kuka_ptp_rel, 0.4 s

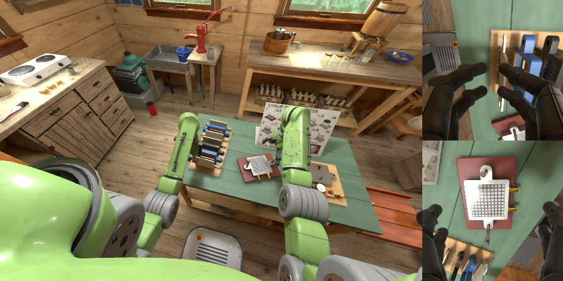R joints 0 1 77 27 132 132 -73, 562 -195 199, 0 0 -100, -91 -42 0, 126, tips 18 -74 147, 18 74 147, -18 74 147, -18 -74 147. L joints 0 -24 71 66 60 -148 -122, 459 194 171, 0 0 -100, 100 -5 0, 14, tips 18 15 146, 18 -15 146, -18 -15 146, -18 15 146. Torso joints 794. Base. Camera 107 19 832, 58 14 -80, 24 -97 0

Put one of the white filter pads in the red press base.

R: PTP_REL {A1 -0.01, A2 0.40, A3 -0.37, A4 -0.16, A5 0.07, A6 -0.11, A7 0.08}
L: PTP_REL {A1 -1.37, A2 5.22, A3 -5.22, A4 -1.73, A5 -3.04, A6 3.74, A7 -2.13}
L: GRIP(13.7)
